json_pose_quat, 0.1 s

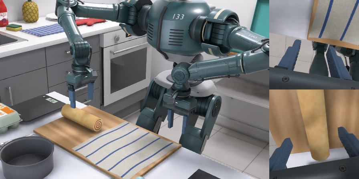R 452 -137 113, 0 0 -100, 100 10 0, 87. L 322 228 84, 0 0 -100, 1 -100 0, 50. Base. Camera 1241 809 692, -70 -60 -40, -66 75 3
{"right": {"position": [0.452, -0.137, 0.113], "rotation": [0.001, 0.672, 0.740, -0.001], "gripper": 0.087}, "left": {"position": [0.322, 0.228, 0.084], "rotation": [0.002, -1.000, -0.004, -0.002], "gripper": 0.050}, "base": [0.000, 0.000, 0.000]}

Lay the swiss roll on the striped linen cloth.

{"right": {"position": [0.456, -0.133, 0.104], "rotation": [0.000, 0.697, 0.717, 0.003]}, "left": {"position": [0.313, 0.228, 0.077], "rotation": [-0.002, -1.000, -0.004, -0.004]}}
